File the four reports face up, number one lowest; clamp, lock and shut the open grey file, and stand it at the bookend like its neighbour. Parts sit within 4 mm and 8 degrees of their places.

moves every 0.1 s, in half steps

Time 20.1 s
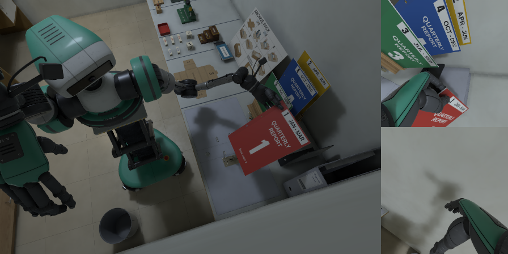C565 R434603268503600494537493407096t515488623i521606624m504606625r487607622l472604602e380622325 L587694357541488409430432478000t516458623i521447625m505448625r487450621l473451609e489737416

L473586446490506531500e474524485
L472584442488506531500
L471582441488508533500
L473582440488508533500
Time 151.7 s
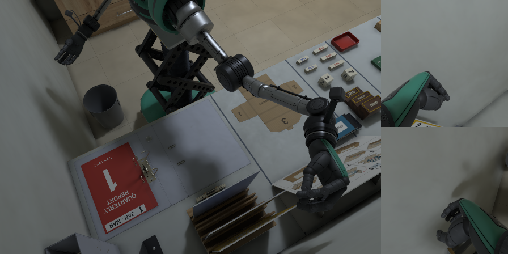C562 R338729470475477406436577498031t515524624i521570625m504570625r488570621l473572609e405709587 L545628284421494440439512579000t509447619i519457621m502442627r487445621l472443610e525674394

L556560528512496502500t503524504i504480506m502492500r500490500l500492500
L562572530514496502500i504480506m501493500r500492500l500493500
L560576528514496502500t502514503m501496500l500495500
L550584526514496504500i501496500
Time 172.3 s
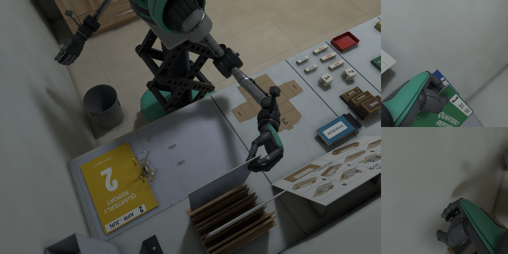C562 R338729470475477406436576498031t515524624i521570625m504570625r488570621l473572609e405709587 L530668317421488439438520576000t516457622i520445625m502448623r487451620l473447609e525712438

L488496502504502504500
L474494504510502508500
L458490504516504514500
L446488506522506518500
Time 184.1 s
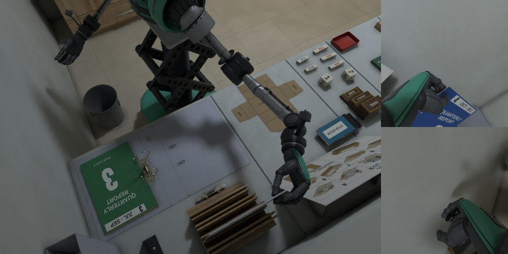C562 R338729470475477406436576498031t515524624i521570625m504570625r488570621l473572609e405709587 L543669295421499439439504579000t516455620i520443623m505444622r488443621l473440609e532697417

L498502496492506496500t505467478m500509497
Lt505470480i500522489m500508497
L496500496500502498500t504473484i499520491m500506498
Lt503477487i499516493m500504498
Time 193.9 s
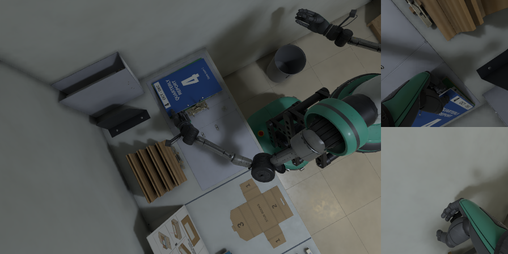C583 R633768420404477515499559581031t515524624i521570625m504570625r488570621l473572609e754754358 L479790305454530583486405527000t516457622i521445624m505445623r488445622l473443609e576752240

R468452510536494494500e486488546 L502500496468502480500t500502500m500499500r500498500l500499500
R464452506536494494500e482488544 L502498492468502482500t500502500i499499500m500498500r500498500l500499499
R460454500536494494500e476492538 L508498480468500482500t500501500i500498500m500498500r500497500l500498500
R454454496536494494500e472496538 L514498468472500484500t500506500i500493500m500494500r500493500l500496500
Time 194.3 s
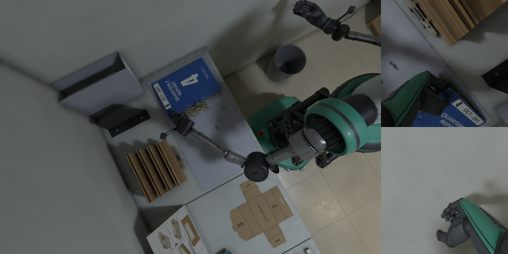C583 R625758421402479505497535594031t515524624i521570625m504570625r488570621l473572609e750752368 L480791302460554574474416548003t516461622i520443624m505443624r488442622l472440609e568745241

R446456486536492496500e464506530 L522492458482502492500t500514501i500487501m500488501r500487499l500490500
R440458478536490496500e458506530 L524484454490508500500i500486501m499489501r500490499l500491500
R434460468536488496500e454506530 L518470458490516508500t499509501i500491501l500491499
R432464460534488498500e452510524 L510460468486522514500t499504501i500499501m499498501
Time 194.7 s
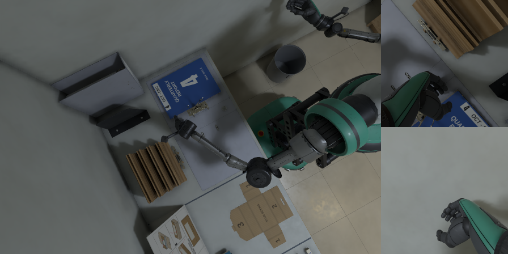C583 R612749416402482492491509599031t515524624i521570625m504570625r488570621l473572609e741753374 L484788293464563569477422558029t515474623i521429625m505431625r488431621l473431609e570742235

R444474464528490498500e458514512 L504464476486520514500
R458482474520492498500e468510506 L502474484490516512500
R478490486510494500500e482506504 L502486492
hold
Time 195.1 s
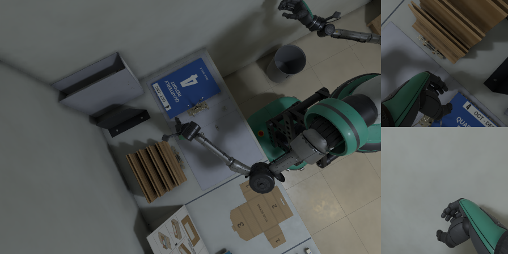C583 R603745410403485484485494599031t515524624i521570625m504570625r488570621l473572609e734756376 L485782289467565568490426566030t515476624i521431626m504431625r488430621l473428609e571739230

R502500500500500500500 L500500500
L500500500500500500500
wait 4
L500500498
hold
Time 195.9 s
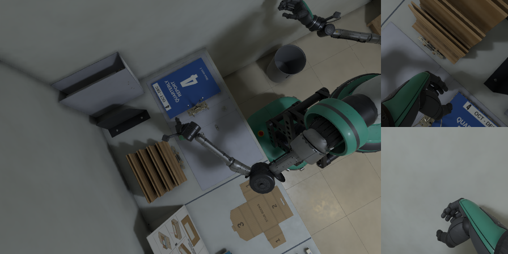C583 R603745410403485484485494599031t515524624i521570625m504570625r488570621l473572609e734756376 L485782289467565568490426566030t515476624i521431626m504431625r488430621l473428609e571739230

R500498500
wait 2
Lt500501500i500498500m500501500
Lt500509502i499489502m500509494r500505498l500502500
Lt500521502i497476501m501522478r501521485l503514496
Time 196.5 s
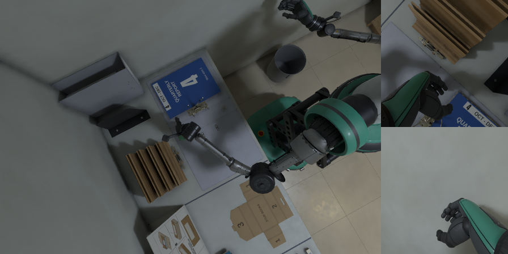C583 R603745410403485484485494599031t515524624i521570625m504570625r488570621l473572609e734755376 L485783289467565568490426566035t514480625i520425627m504436622r488433620l473429609e571740230

Lt500531499i495469498m502523462r502528467l506529482
Lt501528497i496474496m501515461r502524453l506530463
Lm501504475r501510460l503520459
Lm501502489r501502481l501505470
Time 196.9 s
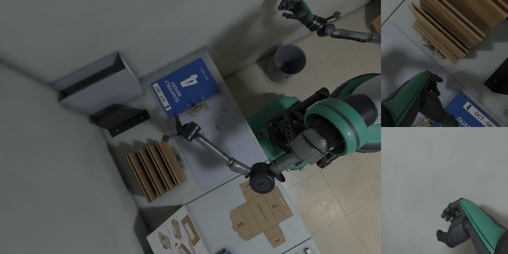C583 R603745410403485484485494599031t515524624i521570625m504570625r488570621l473572609e734755376 L485783289467565568490426566071t515511623i516394624m506456580r490461570l479462569e571740230

Lm500501494r500500495l500500486
Lm500501495r500500498
R492498494504498500500 L500496496498504502500t500490501i500505501r500499497l500500498
R480494480510496500500 L502490490494508506500t500485502i500511502
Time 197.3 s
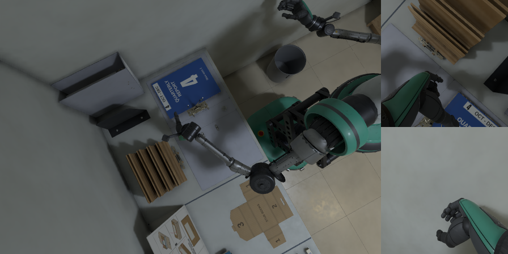C583 R602745409403485483484492598031t515524624i521570625m504570625r488570621l473572609e734756376 L485782289468566568492426567065t515507624i516397625m506457575r490460567l479461560e571739230

R462488464520492500500 L504486478490514510500t499485501i499511501
R446484448528488498500 L506484466486522514500t499488500i499512500
R440486440534486498500 L506484458484526516500t500490500i500512500
R446490436534486498500 L506488452484526518500t500488500i500513500
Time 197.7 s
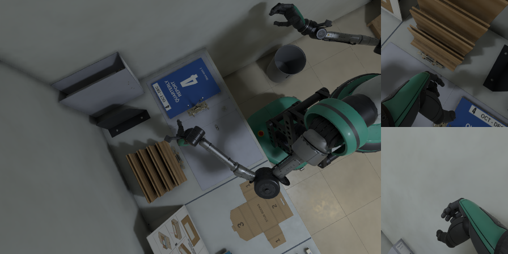C583 R590742398405491471475472593031t515524624i521570625m504570625r488570621l473572609e725758377 L487779281471569566511434574041t515491625i515413625m506457574r490460567l478461560e575739226

R452494438534486498500 L508494448484526518500t500487500i500513500
R456498440534486500500 L510496444482526518500i500512500
R462502442534486500500 L512496442482524518500t500492500i500512500e540494468
R472506446536486500500 L512496440482524516500t500492500i500511500
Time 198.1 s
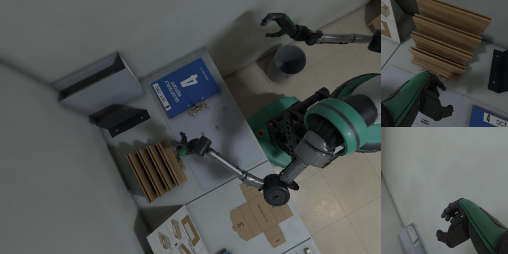C583 R582742384408500460466450579031t515524624i521570625m504570625r488570621l473572609e717757381 L489778269474574562534447578022t515479625i515428625m506457574r490460567l478461560e584738219

R480508452536486500500 L512494440482526516500t500492500i500505500
R484512458536488500500 L512494440484526518500t500496500i500505500
R490516464534488502500 L512492440484526518500t500497499i500504499
R498518468534488502500 L512492442484526518500t501488496i501515496m500499498r500500498l501499498
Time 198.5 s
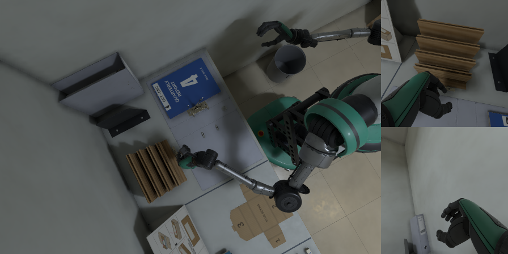C583 R579745375412510453460431560031t515524624i521570625m504570625r488570621l473572609e713751387 L491777256476579557555462575012t515473624i515434625m506457574r490460566l478461560e594738214

R504520476536488504500 L510492446482526518500t500496499i500503499m500499500r500500499l500500499
R510520484536488506500 L510496450482526518500t501490498i501508498m500500498r500499498l500499498e546508492
R518520490534488506500 L510502456484526518500t500506502i499493502m500500501r500500501l500500501e544514498
R526518496534488508500 L508510460484524518500i499494502m500500501e542516500
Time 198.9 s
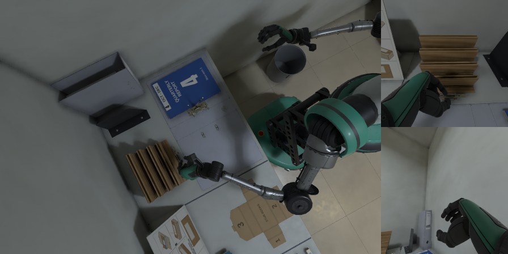C583 R582750371416519450459416536031t515524624i521570625m504570625r488570621l473572609e711743393 L493776245476583551572480566004t515467623i516439624m506457573r490460565l479461559e603739211

R534518504534488510500 L508520466482524518500e538520504
R544516510532486514500 L506526470482526518500e536520506
R558512516528484518500 L506534474484526518500
R574506522526484520500 L504542478484524516500
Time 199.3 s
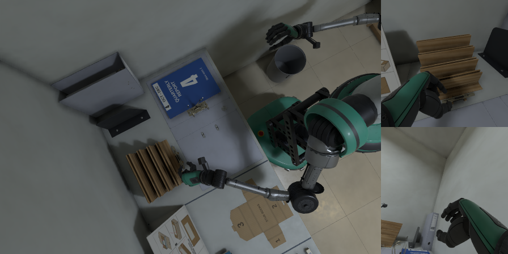C583 R593753374418522446467406512031t515524624i521570625m504570625r488570621l473572609e714737397 L495783238475586545585498552012t515472624i515435625m506456574r490460566l479461560e611742212

R588502524520482524500e534468512 L502548482488518512500
R600496525514482528500e534468510 L498546490494510508500
R608490525508482530500e538478504 L496542496
R610490523502482530500e540490498 L496532498
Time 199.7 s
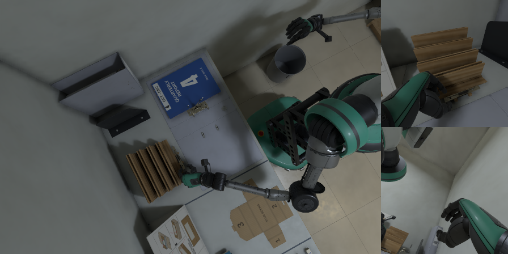C583 R615752379422511438486401499031t515524624i521570625m504570625r488570621l473572609e723731399 L494792236474586543588504547012t515472624i515435625m506456574r490460566l479461560e612743213

R600490519500484528500 L498520498
R580490512498486522500
R550492508498492514500
R522496504498496506500
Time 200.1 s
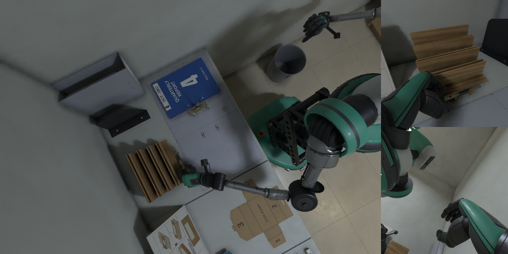C583 R630750381426501433500400499031t515524624i521570625m504570625r488570621l473572609e729731398 L494794236474586543588504547012t515472624i515435625m506456574r490460566l479461560e612744213

R504498500
hold
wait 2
L500500500
L498504500
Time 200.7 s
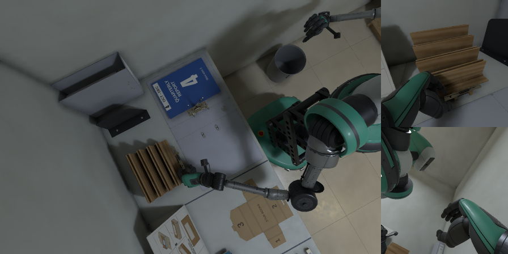C583 R630750381426500432500400500031t515524624i521570625m504570625r488570621l473572609e729731397 L494794236474586543588504547012t515472624i515435625m506456574r490460566l479461560e612744213

L496506498
L496508496
L496508498
L496510498
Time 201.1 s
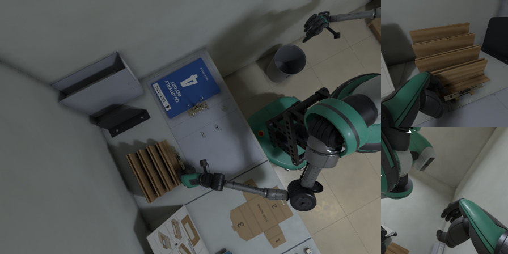C583 R629750381426500432500400500031t515524624i521570625m504570625r488570621l473572609e729731397 L493796235474586543588504547012t515472624i515435625m506456574r490460566l479461560e611744214

L496508498
L498506498
L498506500
L500506500
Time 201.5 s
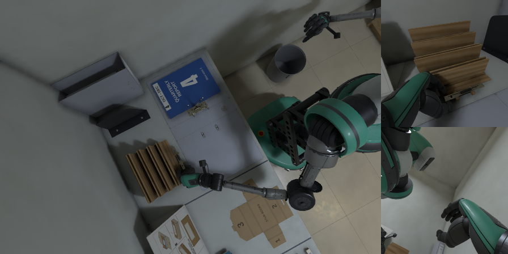C583 R629750381426500432500400500031t515524624i521570625m504570625r488570621l473572609e729731397 L492798235474586543588504547012t515472624i515435625m506456574r490460566l479461560e610745214

L500504500
L502504498
L502506500
R500500500 L500508500
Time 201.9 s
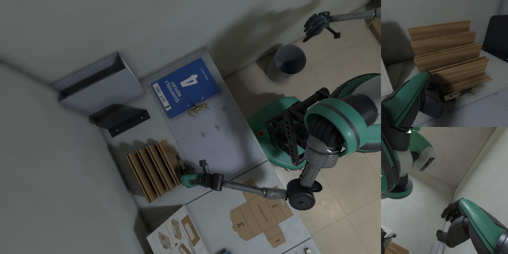C583 R630749381426500432500400500031t515524624i521570625m504570625r488570621l473572609e729731397 L492798235473586543588504547012t515472624i515435625m506456574r490460566l479461560e610745214

L500500500
hold
hold
hold
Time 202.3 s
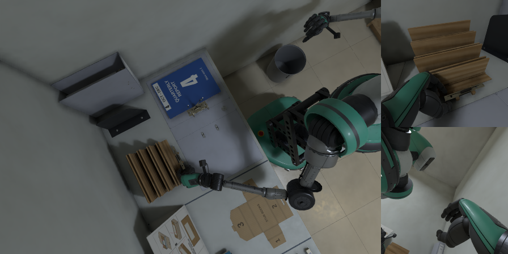C583 R630750381426500432500400500031t515524624i521570625m504570625r488570621l473572609e729731397 L492798235473586543588504547012t515472624i515435625m506456574r490460566l479461560e610745214

hold
hold
L500500498500500498500
Lt500496500i500503500
Lt500494500i500505500
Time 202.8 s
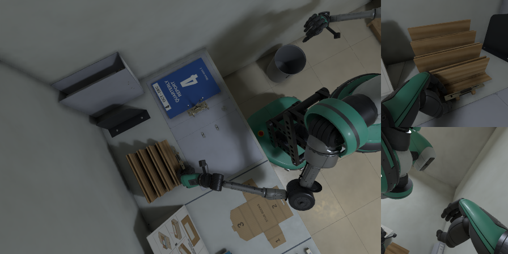C583 R629750381426500432500400500031t515524624i521570625m504570625r488570621l473572609e729731397 L492798235474587543588503547010t515471624i515435626m506456574r490460566l479461560e610745214

hold
L500500500t500495500i501506500
Lt500496500i501506500
Lt500496500i501506500
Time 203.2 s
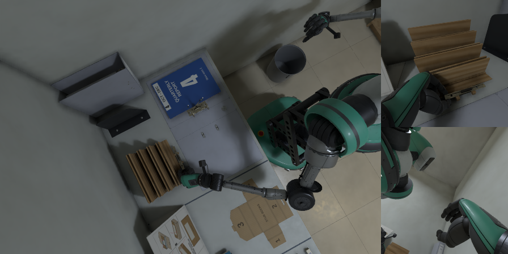C583 R630750381426500432500400500031t515524624i521570625m504570625r488570621l473572609e729731397 L492798235474587543588503547002t515466625i516441626m506456574r490460566l479461560e610745214

Lt500498499i500504499
Lt500491497i501510496m500500498r500499498l500500499
Lt501485495i502515494m500500497r500500497l501500497
Lt501490497i502509497
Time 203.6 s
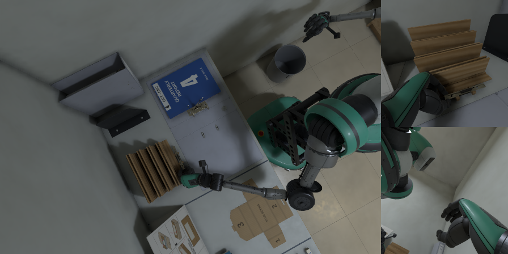C583 R629750381426500432500400500031t515524624i521570625m504570625r488570621l473572609e729731397 L492798235474587543588503547001t515465624i516443625m506456572r490460564l479461558e610745214

Lt501492498i501506498m500500497r500500497
Lm500500497r500500497l500500498
Lm500500497l500500498
Lm500500497r500500497l500500498
Lm500500497r500500497l500499498
L500498500
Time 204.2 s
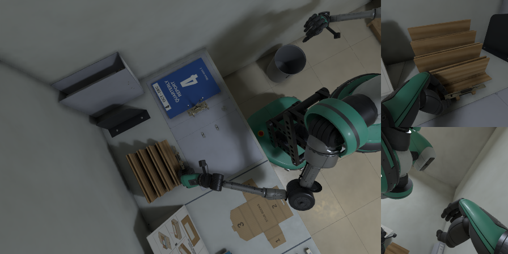C583 R630750381426500432500400500031t515524624i521570625m504570625r488570621l473572609e729731397 L492798235474587543588503547001t515465624i516442626m506456568r490460560l479460554e610745214

L500494500m500500497r500499498l500499498
L500486500
L500466500
L502448502m500500498r499499499l500499499
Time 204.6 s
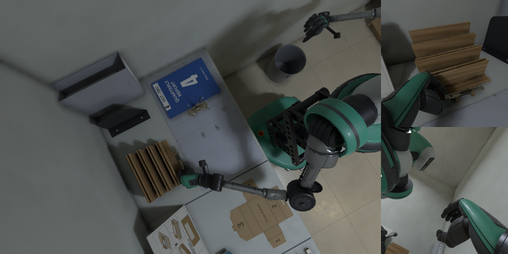C583 R629750381426500432500400500031t515524624i521570625m504570625r488570621l473572609e729731397 L492794235474587543588503547001t515465624i516442626m506456565r491459558l479459552e610744213

L504436516500492500500
L508436534500480500500
L512440552500472500500t501492497i501508497r500499499
L516446562500466502500t501490497i501510497m500499500
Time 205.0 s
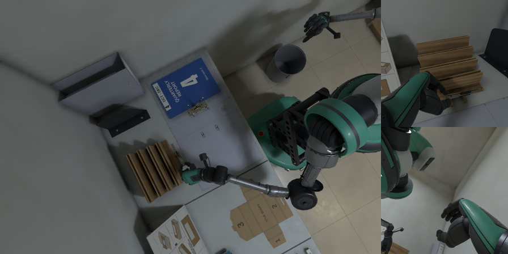C583 R630750381426500432500400500031t515524624i521570625m504570625r488570621l473572609e729731397 L494781241469587539582503558001t515465624i516442625m506456563r490458557l478459552e612747215

L516456570500464502500t502488496i502511496r500499499l500500499e488536532
L518466574500462502500t501486495i502513495m500499499r500499499e474534534
L518474576500462502500t502485495i503515495
L520480580500464502500t502484494i503516494
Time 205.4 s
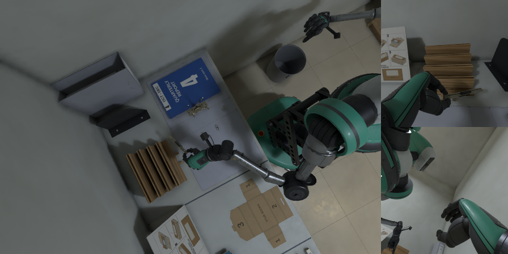C583 R630750381426500432500400500031t515524624i521570625m504570625r488570621l473572609e729731397 L498774256457586529562505578001t515464624i516442625m506455563r490457556l478459551e608754223

L520484586500464500500
L520488588500464500500e438524554
L522488588500464502500e432518560
L522488588500464502500e430516568
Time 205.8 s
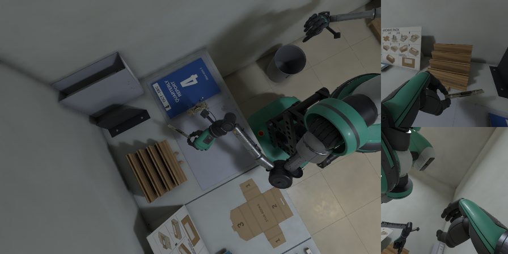C583 R629749381426500432500400500031t515524624i521570625m504570625r488570621l473572609e729731397 L502770273449584517539505592001t515464624i517442626m506454563r490457556l478459551e596760234

L518486576500468500500e438512568
L514486564500474500500e448508564
L512486558500478502500t502486495i502515494e487534602
L514482566500474502500t502491497i501510496e529560672
